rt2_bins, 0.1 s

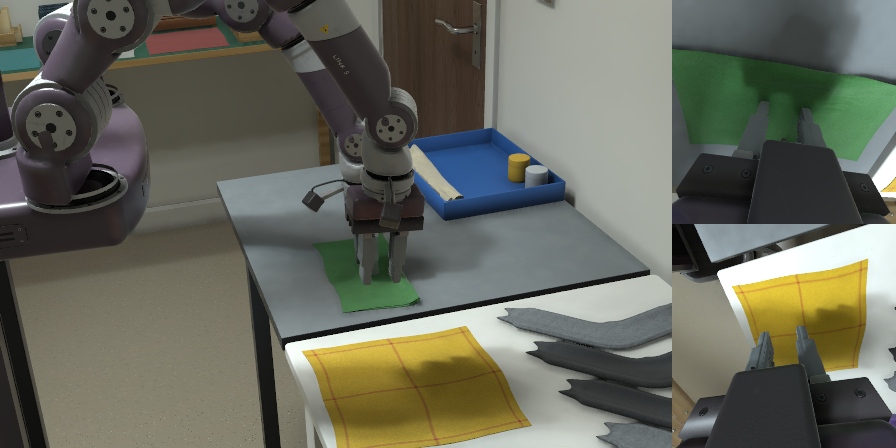R 446 -265 147, -8 5 -100, 100 0 -8, 30. L 488 4 18, 1 0 -100, -3 -100 0, 36. Base. Camera 184 -1365 766, 16 89 -43, 98 -20 -5

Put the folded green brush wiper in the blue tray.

0 128 128 128 128 128 128 173 128 128 127 128 128 128 157 128 128 128
